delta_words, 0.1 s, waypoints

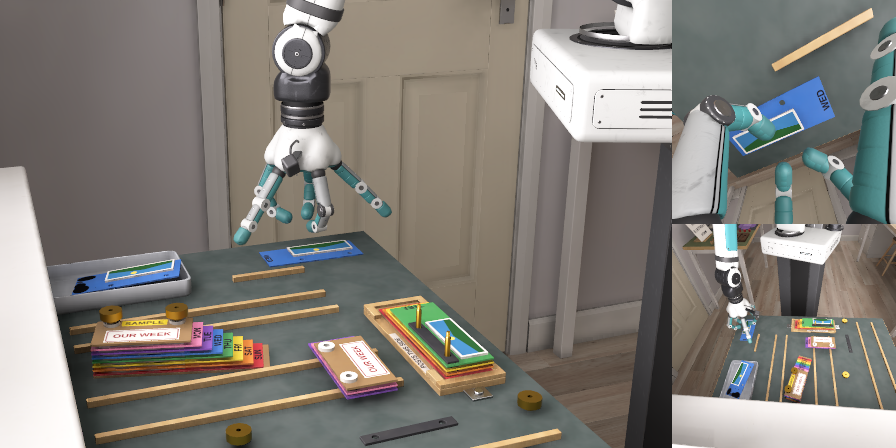R -46 462 1267, 0 100 0, -48 0 88, 38, tips 0 -27 132, 112 -37 130, 16 22 132, -16 22 132, -113 -36 129. Base. Camera 1264, 0 34 94, 100 0 0

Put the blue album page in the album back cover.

R right 10 down 1 away 6 cw 7 open 1t500500500i500500500m500500499r501500499l500500500 B500499500
